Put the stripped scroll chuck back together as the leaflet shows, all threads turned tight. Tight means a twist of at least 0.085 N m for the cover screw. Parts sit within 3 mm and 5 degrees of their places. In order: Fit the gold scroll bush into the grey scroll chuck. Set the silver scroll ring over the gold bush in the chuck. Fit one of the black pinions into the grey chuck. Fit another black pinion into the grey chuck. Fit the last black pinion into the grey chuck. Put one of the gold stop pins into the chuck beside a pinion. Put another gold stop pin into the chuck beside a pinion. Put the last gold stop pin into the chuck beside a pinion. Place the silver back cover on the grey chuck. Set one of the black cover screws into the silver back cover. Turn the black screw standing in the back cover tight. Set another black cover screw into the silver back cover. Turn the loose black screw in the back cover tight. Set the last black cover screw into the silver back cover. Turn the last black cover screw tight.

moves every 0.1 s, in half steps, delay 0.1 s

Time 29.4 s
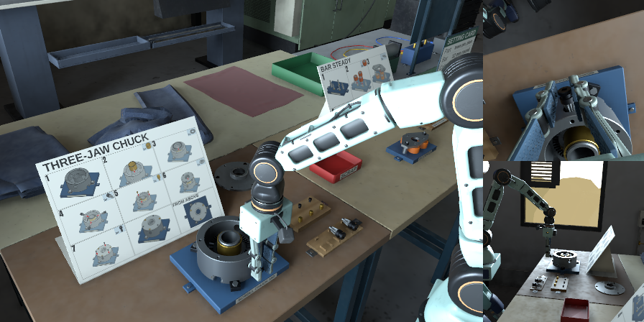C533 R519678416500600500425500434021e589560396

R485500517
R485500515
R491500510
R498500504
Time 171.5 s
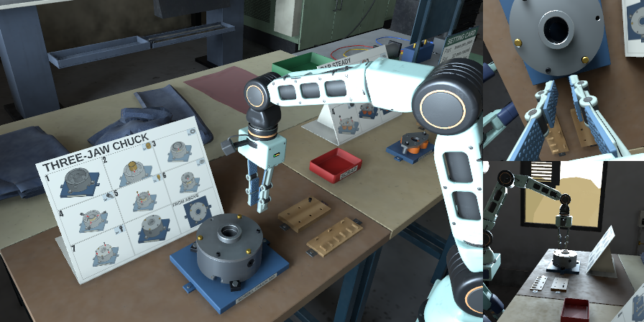C533 R519656451500600500430500571021e583563395

R577524596502418500503
R575536592502418500500
R573550590502416500500
R570560586502418500500
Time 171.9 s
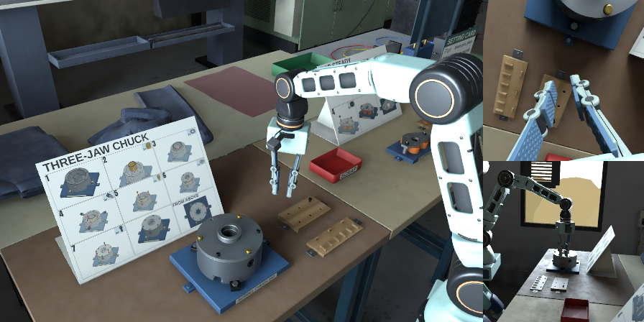C533 R536662471500600499402500518024e586563404

R568564586502420500500
R566564584502422500500
R560560577502428500500
R553550565502438500500
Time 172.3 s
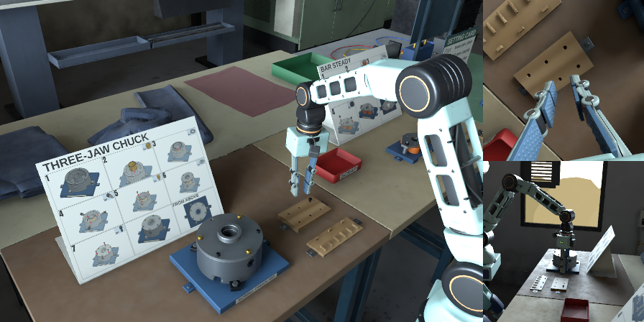C533 R550676489500600499408500460024e585568417

R538534544502454500500
R524522529502470500500
R509510513502486500500
hold
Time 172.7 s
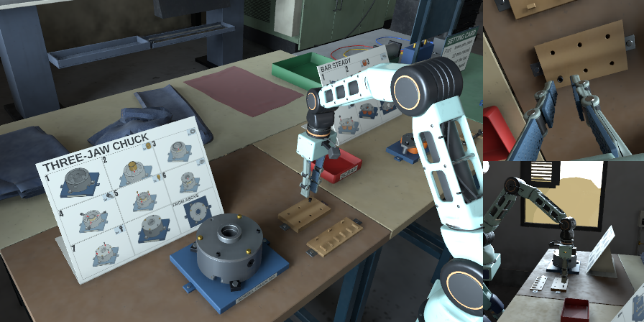C533 R558683498500600499424500435024e587572426

hold
hold
hold
R504512498
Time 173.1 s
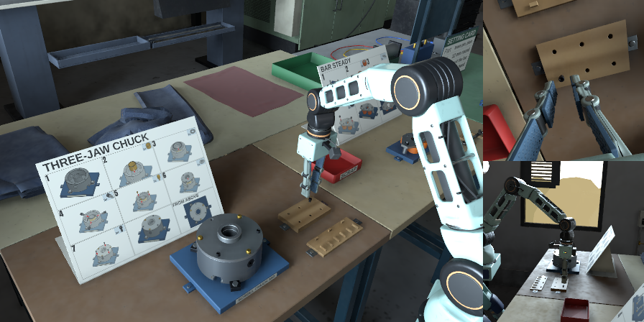C533 R558683498500600500425500434024e587572426

R508524498
R506528498
R502524500
R500516500
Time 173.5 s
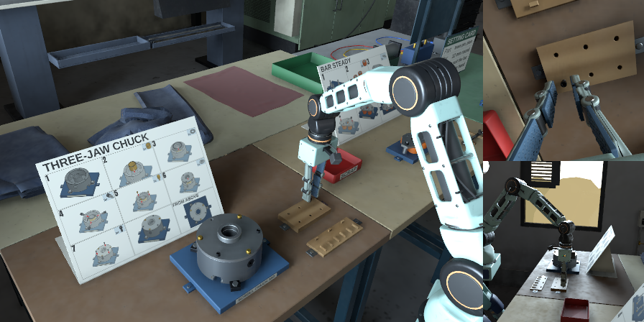C533 R559688498500600500425500434024e586573428

hold
hold
R500500500500500500475
hold
hold
